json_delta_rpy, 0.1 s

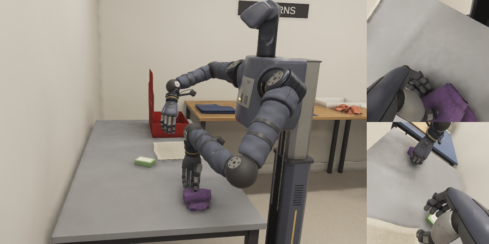R 367 -280 153, 0 0 -100, 26 97 0, 40, tips 15 19 124, 21 74 125, 4 75 126, -13 75 121, -28 76 110. L 328 98 27, 11 48 -87, 19 85 49, 38, tips 15 -20 124, 21 -73 126, 4 -74 125, -13 -74 122, -28 -76 110. Base. Camera 581 1211 586, -17 -95 -25, -99 17 3

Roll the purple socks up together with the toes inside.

{"left": {"position": {"x": -0.2, "y": -0.1, "z": -0.8}}}
